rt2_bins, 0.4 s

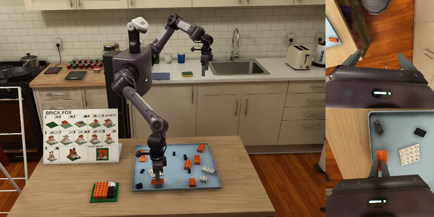R 424 -655 59, 0 0 -100, -41 91 0, 8. L 499 117 354, 0 0 -100, 0 100 0, 110. Base. Camera 813 -1708 993, -29 85 -44, 95 31 -2

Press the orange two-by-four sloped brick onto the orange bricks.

0 100 113 153 128 128 179 255 128 128 128 128 128 128 0 128 128 128
